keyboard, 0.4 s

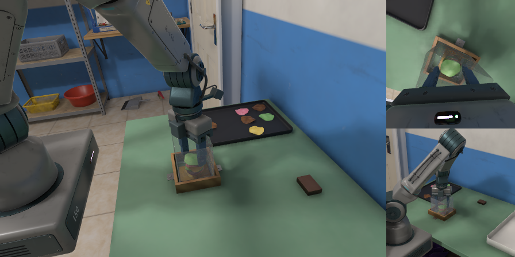R -34 390 493, 0 100 -1, 64 -1 -76, 57. Base. Camera 451, -5 53 85, 100 9 0

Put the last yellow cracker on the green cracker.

> r63
